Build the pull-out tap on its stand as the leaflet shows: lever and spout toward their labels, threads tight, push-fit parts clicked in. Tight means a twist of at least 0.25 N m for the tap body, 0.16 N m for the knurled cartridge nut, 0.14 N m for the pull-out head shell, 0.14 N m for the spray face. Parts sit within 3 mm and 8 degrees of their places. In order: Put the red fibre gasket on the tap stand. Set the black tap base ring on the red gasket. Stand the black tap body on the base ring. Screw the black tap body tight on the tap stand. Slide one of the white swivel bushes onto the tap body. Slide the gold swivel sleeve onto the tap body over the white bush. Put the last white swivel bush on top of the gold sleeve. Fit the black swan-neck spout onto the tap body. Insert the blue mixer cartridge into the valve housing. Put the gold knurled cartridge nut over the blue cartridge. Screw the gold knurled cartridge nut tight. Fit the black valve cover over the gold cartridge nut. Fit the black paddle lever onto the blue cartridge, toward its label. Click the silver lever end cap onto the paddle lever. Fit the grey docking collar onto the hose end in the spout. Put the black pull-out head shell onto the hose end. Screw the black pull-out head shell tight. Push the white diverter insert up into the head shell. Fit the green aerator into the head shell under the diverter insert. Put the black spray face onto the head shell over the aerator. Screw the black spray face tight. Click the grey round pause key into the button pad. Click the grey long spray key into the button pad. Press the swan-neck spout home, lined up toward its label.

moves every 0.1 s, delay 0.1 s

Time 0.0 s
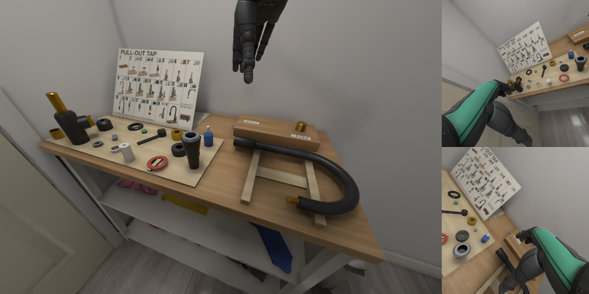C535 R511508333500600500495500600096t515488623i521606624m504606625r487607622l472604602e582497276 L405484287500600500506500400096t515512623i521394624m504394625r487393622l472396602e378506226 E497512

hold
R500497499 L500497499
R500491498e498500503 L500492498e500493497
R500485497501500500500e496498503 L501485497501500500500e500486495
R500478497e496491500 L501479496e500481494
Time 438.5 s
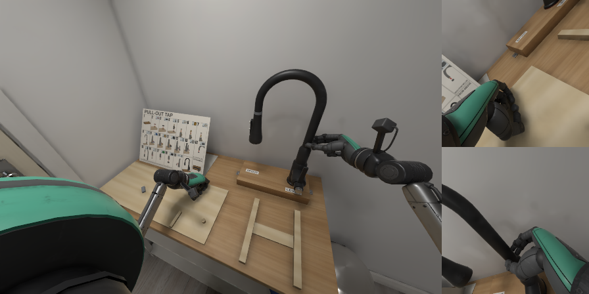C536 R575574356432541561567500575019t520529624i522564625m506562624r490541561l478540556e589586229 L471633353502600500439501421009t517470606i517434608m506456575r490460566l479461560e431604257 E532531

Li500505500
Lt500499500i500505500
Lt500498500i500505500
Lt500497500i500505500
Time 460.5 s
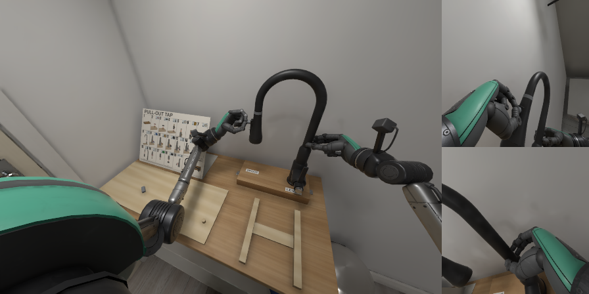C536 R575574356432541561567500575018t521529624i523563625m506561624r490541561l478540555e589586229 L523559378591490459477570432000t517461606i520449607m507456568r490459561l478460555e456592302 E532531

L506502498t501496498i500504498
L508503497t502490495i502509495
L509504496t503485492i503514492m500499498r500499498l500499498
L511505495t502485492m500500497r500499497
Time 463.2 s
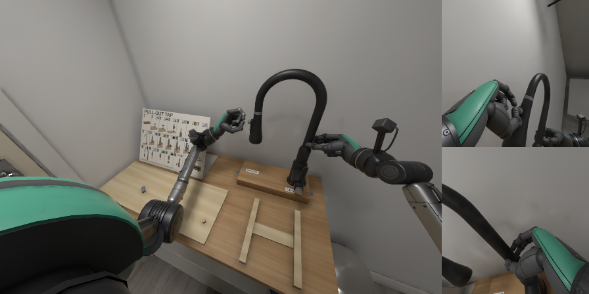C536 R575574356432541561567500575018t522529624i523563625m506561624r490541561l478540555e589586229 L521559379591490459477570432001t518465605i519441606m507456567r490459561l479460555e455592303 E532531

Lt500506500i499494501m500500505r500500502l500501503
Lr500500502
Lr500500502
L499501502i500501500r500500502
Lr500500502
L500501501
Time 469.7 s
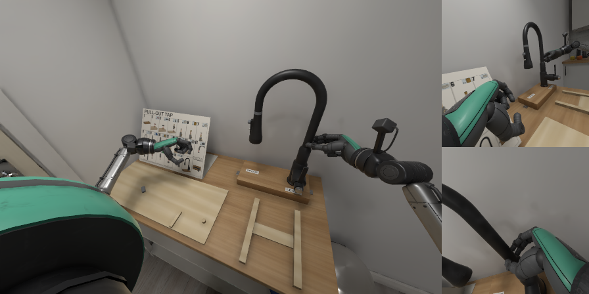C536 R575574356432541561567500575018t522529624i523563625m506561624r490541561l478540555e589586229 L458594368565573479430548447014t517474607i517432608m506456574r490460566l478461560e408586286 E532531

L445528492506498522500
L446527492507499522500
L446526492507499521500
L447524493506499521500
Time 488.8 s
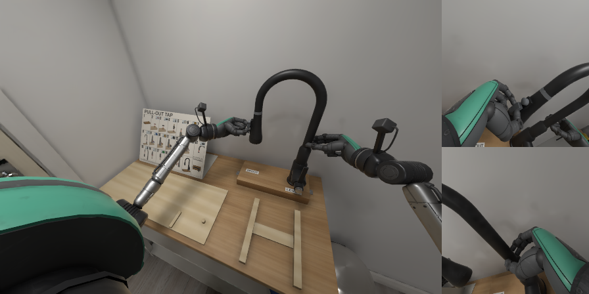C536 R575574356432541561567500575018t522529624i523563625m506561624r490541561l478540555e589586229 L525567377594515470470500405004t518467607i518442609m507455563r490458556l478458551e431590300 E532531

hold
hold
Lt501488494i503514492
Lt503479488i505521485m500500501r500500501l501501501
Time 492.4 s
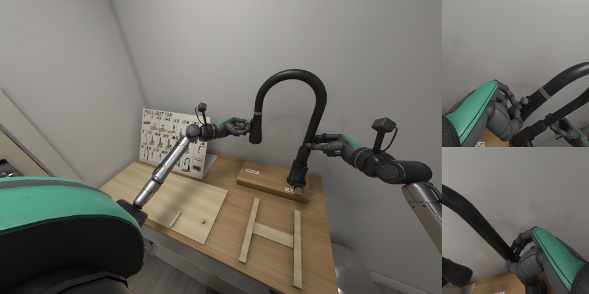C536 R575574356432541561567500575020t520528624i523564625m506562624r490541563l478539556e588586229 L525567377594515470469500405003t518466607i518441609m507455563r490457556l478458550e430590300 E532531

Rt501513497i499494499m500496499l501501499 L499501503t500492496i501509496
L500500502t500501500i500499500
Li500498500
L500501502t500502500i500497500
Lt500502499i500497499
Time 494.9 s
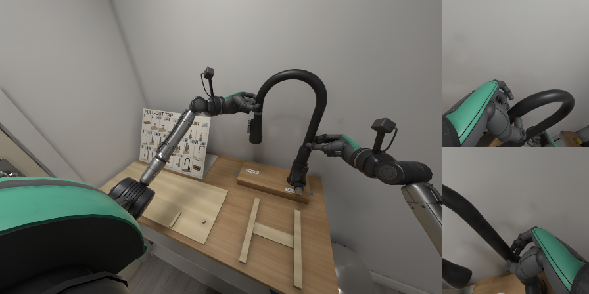C536 R575574356433541562568500573019t520529624i523564625m506562624r490541562l479540556e588586229 L533542377594515470469500405026t516482607i516426607m506457574r490460566l479461559e435581312 E532531

hold
Rt503512497m499495498 Lt501497499
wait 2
L500501505t501496498
L500501506
R497501504500501500500 L500501507
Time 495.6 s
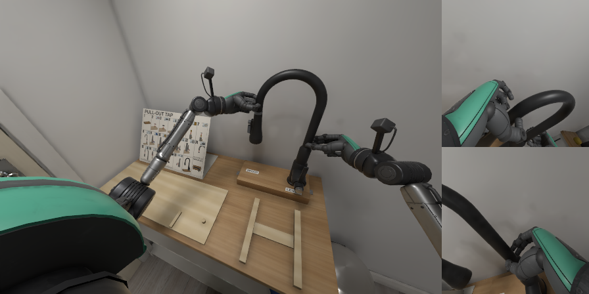C536 R575574356433541563568500573019t520529624i523564625m505561624r490541562l479540556e588587229 L533542377594515470469500405026t517483607i516426607m506457574r490460566l479461559e435581312 E532531

L501500508t501495498
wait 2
Lt501494497
hold
Lt501493497
hold
Lt502493496
L501501509
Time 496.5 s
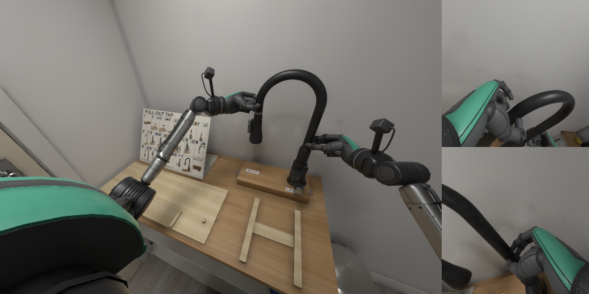C536 R575574356434541563569500572019t520529624i523564625m505562624r490541562l479540556e588587230 L534542378594516470469500405026t517482607i516426607m506457574r490460566l479461559e436581312 E532531

R497501504 L501501510t502493496
L501500511t502493496
R497501504499501500500t502511497i499492497m500494497 L501500512t503493496
Lt503492495
R498501505 Lt503492495
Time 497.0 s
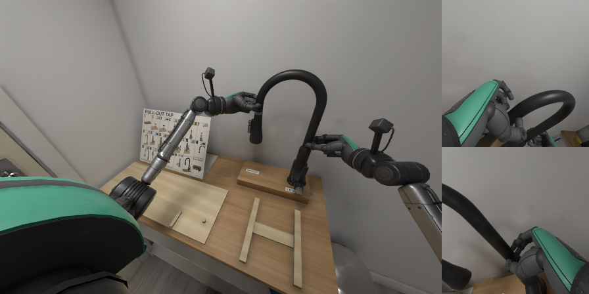C535 R575574356435541564570500571019t520530624i522565625m505563624r490541562l479540556e588587230 L534542378594516470469501405026t518483607i516426607m506457574r490460566l479461559e436581313 E532531

R501502504 L501502504499500500500t502492495i500499500
hold
Rt503512497i500491498m500493497r500500499
Lt501495496
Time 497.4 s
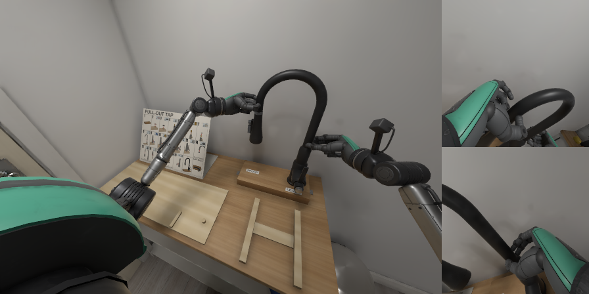C536 R575574356435541564570500571018t521529624i523564625m506561624r490541561l479540555e588587229 L534543377594515469469500405024t519480606i516425607m506457574r490460566l479461559e435581312 E532531

hold
R500501503500501500500 L501500509t500496496
R499501503500502500500 L501500511t500496497
R499501503500503500500 L501500512t499497497
R499501503500504500500 L502501513
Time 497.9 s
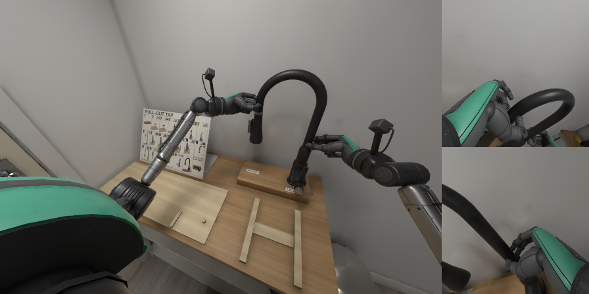C536 R575574356437541566572500570018t521530624i523564625m506561624r490541561l479540555e587588229 L534543378594516469469501405025t519481606i516425607m506457574r490460566l479461559e436581313 E532531

L502501513
R499501504500503500500t502514496i498491497 L502501513
hold
R502503504499500500500t503517495i498487496m500490496 L502503504t499494496
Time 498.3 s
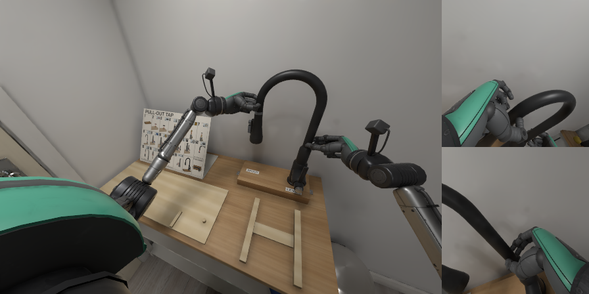C535 R575574356440541568575499566018t521531624i523564625m506562624r490541561l479540555e585589230 L534542379594516469469501405027t519483607i516425607m506457574r490460566l479461559e437581313 E532531

Rt503518495m500489496l500500499
Rt503519494
R500502504500500500500t502521493r500501499 Lt498496497
hold
Lt498497497
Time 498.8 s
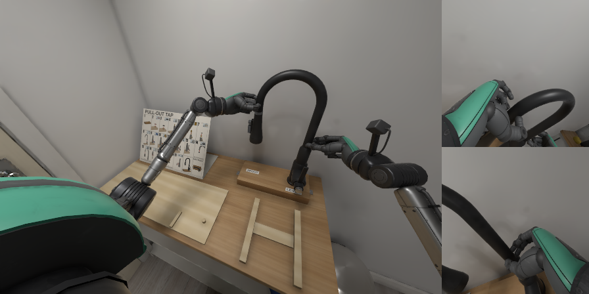C536 R576574356439541568574499567017t521530624i522562625m506560624r490541560l478540555e586589229 L534543377594515469469500405025t518481606i516425607m506457574r490460566l479461559e436581312 E532531

L502502509t498497498
L502502511
L502503512500500500500t498497498
L502503512
Lt498496497
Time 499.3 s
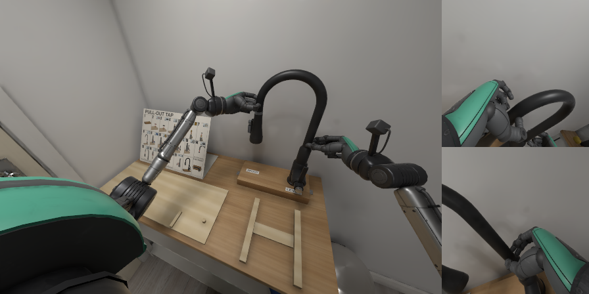C535 R576574356439541568574499567016t521530624i522562625m506561624r490542560l478540554e586589229 L534542378594515469469501405027t518482606i516425607m506457574r490460566l479461559e437581313 E532531

hold
L503503510
hold
Lt498494497
hold
hold
Lt498493496
Lt497493496
hold
hold
Rm499490494 Lt498493496
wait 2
Lt498492495
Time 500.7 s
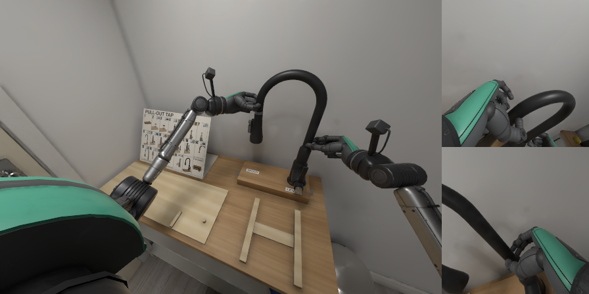C535 R576574356439541568574499567016t521530624i522563625m505561624r490542560l478540554e586589230 L534542379594515469468501405027t517483607i516425607m506457574r490460566l479461559e437581313 E532531

hold
L502504511
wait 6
Rt501512497i500493498m500494498 L501503508t497494496i500498500
R501502504t500502500i500499500m500499500 L500503505
Rt500499500i500501500m500501500 L499503503
Rt500499500i500502500m500502500 L497504502t497496497
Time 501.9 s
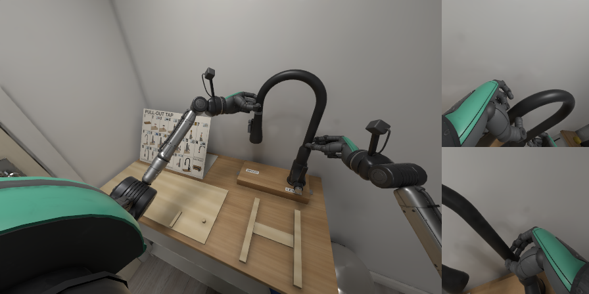C536 R576574356439541568574499567017t521529624i523563625m505560624r490542560l478540554e586589229 L534542378594515469469501405026t517481606i516423607m506457574r490460566l479461559e436581313 E532531

Rt500499499i500502500m500504500 L492503505t496498498
Rt500499499i500503500m500504500 L485502508
Rt498495500i500507500m500508501r500500502l500500501 L477501510t497500498
R501499501t495488500i500513500m500514501r500498503l500500502 L472501507t499501500
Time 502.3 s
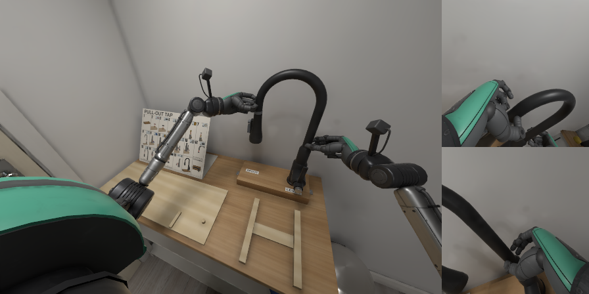C536 R575575356439541567574500567024t522525624i522565625m505564624r490542560l478540554e585589228 L531543378594515470469500405024t514479605i516423607m506457574r490460566l479461559e434581311 E532531

R504496496t493481499i501516500m501518501r500498503 L469500497t502505502
R508493490t496487500i501512500r500499503l500500502 L467499487
R512491484t498495500 L470499482
R514490481r500500502l500500502 L475499482
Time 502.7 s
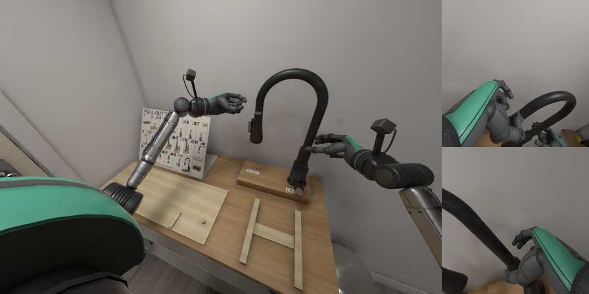C536 R577573354439541568574500567059t515508624i523582625m506582625r490540564l478540557e587589227 L518543377594515470469500405027t515482606i516423607m506457574r490460566l479461559e426581306 E532531

R513490475 L480500485
R510490470t500501500 L485500489
R504491466l501499501 L492500493
R499493465
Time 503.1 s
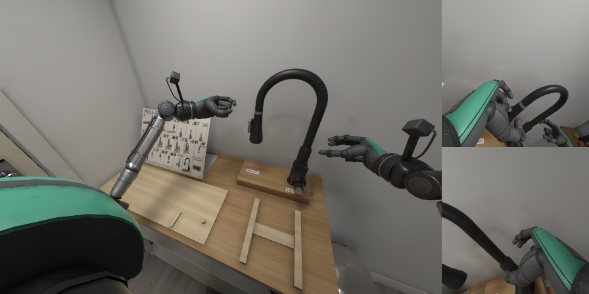C536 R583569342439541568574500567060t515509624i523584625m506584625r490540566l478540559e592589216 L509543371594515470469500405028t516483606i516423607m506457574r490460566l479461559e419583300 E532531

R497495468
R496496473 L500499500
R496497478
R497498483
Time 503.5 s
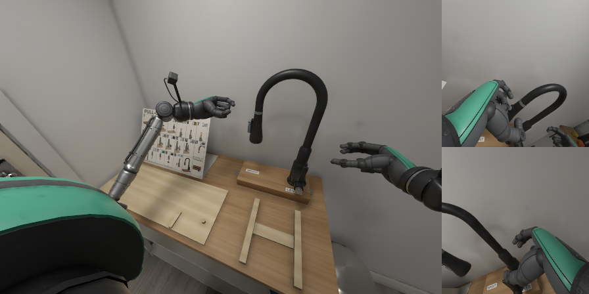C536 R581567331439541568574500567060t515509624i523584625m506584625r490540566l479539559e593590208 L508543370594515469469500405028t516483606i516423607m506457574r490460566l479461559e419583300 E532531

R499499491
R500500497
hold
hold
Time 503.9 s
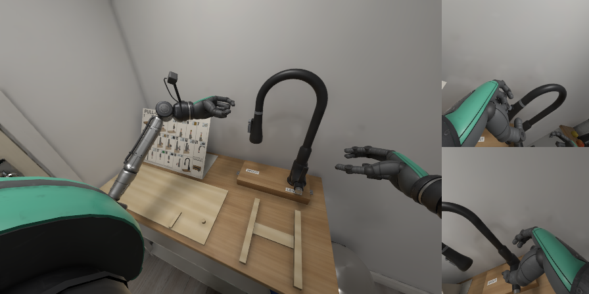C536 R581567326439541567574500567060t515509624i523584625m506584625r490540566l479539559e593591203 L508543370594515469469500405028t516483606i516423607m506457574r490460566l479461559e419583300 E532531

hold
hold
L500499498
hold
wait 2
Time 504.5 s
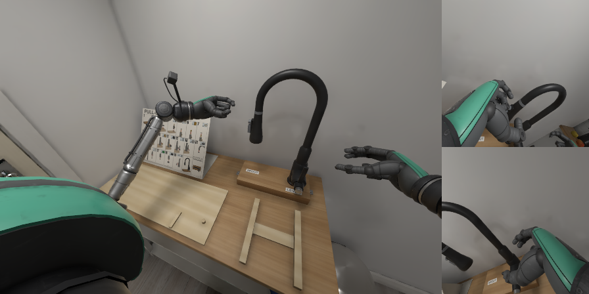C536 R581567326439541567574500567060t515509624i523584625m506584625r490540566l479539559e593591203 L508543370594515469469500405028t516483606i516423607m506457574r490460566l479461559e419583300 E532531

hold
hold
hold
hold
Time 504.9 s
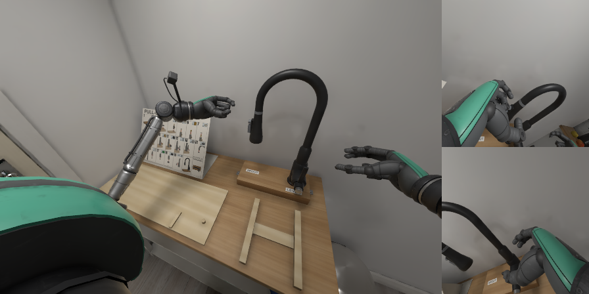C536 R581567326439541567574500567060t515509624i523584625m506584625r490540566l479539559e593591203 L508543370594515469469500405028t516483606i516423607m506457574r490460566l479461559e419583300 E532531

hold
hold
hold
hold
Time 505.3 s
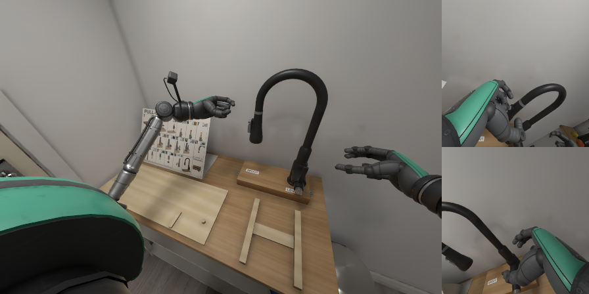C536 R581567326439541567574500567060t515509624i523584625m506584625r490540566l479539559e593591203 L508543370594515469469500405028t516483606i516423607m506457574r490460566l479461559e419583300 E532531

done
